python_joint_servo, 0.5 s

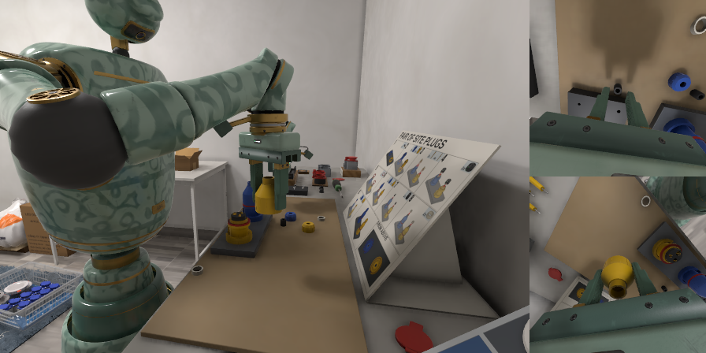R joints 83 35 -65 105 131 -138 -117, 491 -163 157, 1 0 -100, -80 59 -1, 49. L joints 108 46 -116 110 111 -81 87, 468 221 53, 0 0 -100, 0 -100 0, 30. Torso joints 271. Camera 572 -614 303, -19 96 -22, 98 19 -1
right.servo_j([1.452, 0.616, -1.130, 1.833, 2.294, -2.403, -2.034])
right.gripper.move(0.049)
left.servo_j([1.881, 0.797, -2.029, 1.916, 1.934, -1.416, 1.512])
left.gripper.move(0.030)
torso.move(0.271)

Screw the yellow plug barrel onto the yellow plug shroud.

right.servo_j([1.425, 0.445, -1.197, 2.029, 2.330, -2.435, -2.501])
right.gripper.move(0.039)
left.servo_j([1.879, 0.796, -2.029, 1.915, 1.932, -1.415, 1.511])
